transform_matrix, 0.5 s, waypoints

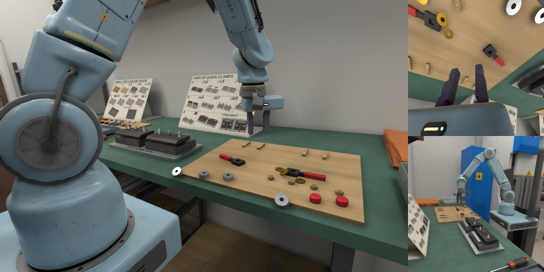R 473 -130 117, 1 0 -100, -66 75 -1, 31. Base. Camera -61 -343 267, 79 55 -28, 56 -83 -6
matrix: -0.751 -0.660 0.011 0.473 -0.660 0.751 0.002 -0.130 -0.009 -0.006 -1.000 0.117; gripper: 0.031
base: 0.000 0.000 0.000

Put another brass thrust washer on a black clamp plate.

matrix: -0.703 -0.711 0.011 0.472 -0.711 0.703 0.002 -0.194 -0.009 -0.006 -1.000 0.055
